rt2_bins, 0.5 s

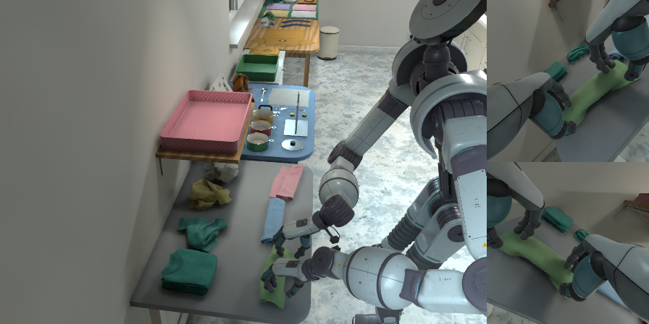R 464 219 793, 15 -2 -99, 99 -2 15, 36, tips 21 30 153, 30 86 154, 6 86 154. L 480 382 791, 15 -1 -99, -95 29 -14, 36, tips 21 -30 153, 30 -86 154, 6 -86 154. Base. Camera 456 1285 1892, 13 -82 -56, -99 -15 -1

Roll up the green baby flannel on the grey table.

0 126 125 116 130 132 121 178 128 128 128 128 128 128 128 128 128 126 129 116 129 132 128 178 128 128 128 128 128 128 128 128 128 128 128 128
